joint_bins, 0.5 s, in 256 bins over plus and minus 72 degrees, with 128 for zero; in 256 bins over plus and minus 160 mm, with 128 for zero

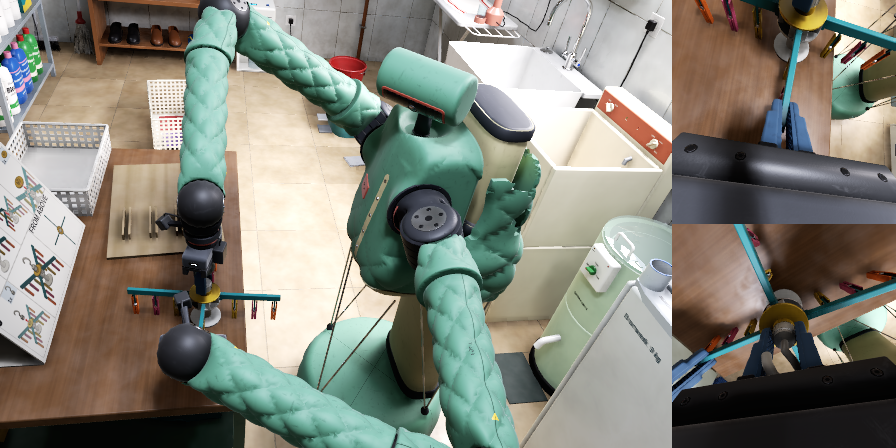R joints 127 -1 -112 101 -55 65 104, 575 266 945, 0 -1 -100, -30 -95 1, 27. L joints 67 84 -61 118 -53 77 -64, 587 404 914, -6 -65 -76, -100 9 0, 7. Torso joints 487. Base. Camera 560 1080 1770, -23 -75 -62, -97 19 13

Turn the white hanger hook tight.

128 128 128 128 127 128 126 47 127 129 128 128 128 127 128 12 128 128 128 128
